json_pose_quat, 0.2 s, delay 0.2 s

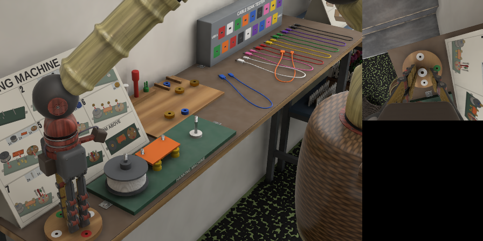R 487 558 36, 0 0 -100, 96 -27 0, 37. Base. Camera -178 1136 761, 48 -71 -51, -83 -56 0
{"arm": {"position": [0.487, 0.558, 0.036], "rotation": [0.001, 0.796, 0.605, -0.001], "gripper": 0.037}, "base": [0.000, 0.000, 0.000]}

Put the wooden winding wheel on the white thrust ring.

{"arm": {"position": [0.487, 0.559, 0.036], "gripper": 0.000}}
